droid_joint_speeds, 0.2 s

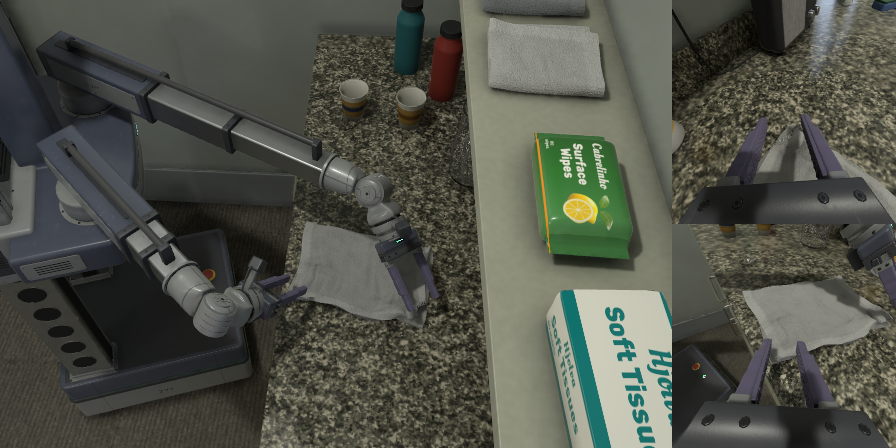R joints 61 40 40 52 -96 85, 431 -480 64, 64 47 -61, 60 -80 0, 35. L joints -44 198 206 35 -46 135, 675 -581 69, 21 -78 -59, -96 -26 0, 48. Torso joints 600. Camera 364 -1160 1174, 14 58 -80, 97 -25 -1

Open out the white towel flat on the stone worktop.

[0.14, 0.006, 0.006, 0.16, -0.12, -0.06, 0.39, 0.03, -0.041, -0.042, 0.14, 0.11, -0.12, 0.34, 0.000]
